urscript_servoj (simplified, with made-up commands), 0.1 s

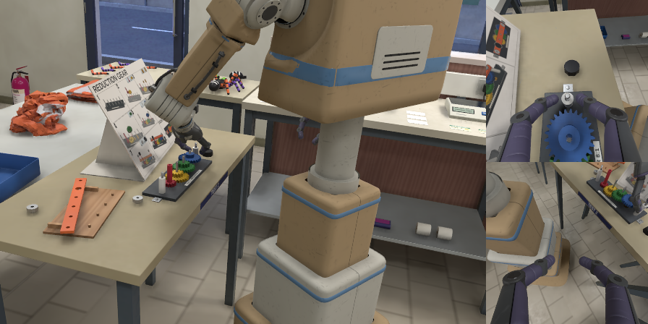R joints 35 56 -68 123 -51 -11 131, 225 -141 131, -4 64 -77, 100 6 -1, 38, tips 0 -27 146, 0 27 146. L joints 31 19 -43 66 -41 -23 118, 479 98 47, 38 -52 -76, -82 -58 -1, 26, tips 0 22 146, 0 -21 146. Torso joints 614. Base. Camera -659 856 594, 70 -59 -39, -62 -78 7
right: servoj([0.6028, 0.9705, -1.1834, 2.1423, -0.8830, -0.1882, 2.2870])
right: rq_move(179)
right: set_thumb([0.000, -0.027, 0.146])
right: set_index([0.000, 0.027, 0.146])
left: servoj([0.5470, 0.3243, -0.7507, 1.1587, -0.7183, -0.4052, 2.0567])
left: rq_move(202)
left: set_thumb([0.000, 0.022, 0.146])
left: set_index([0.000, -0.021, 0.146])
set_torso([0.614])
set_base([0.000, 0.000, 0.0000])

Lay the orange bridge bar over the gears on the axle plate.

right: rq_move(178)
right: set_thumb([0.000, -0.027, 0.147])
left: servoj([0.5456, 0.3399, -0.7400, 1.1999, -0.7487, -0.4313, 2.0864])
left: rq_move(201)
set_base([0.000, 0.000, 0.0001])
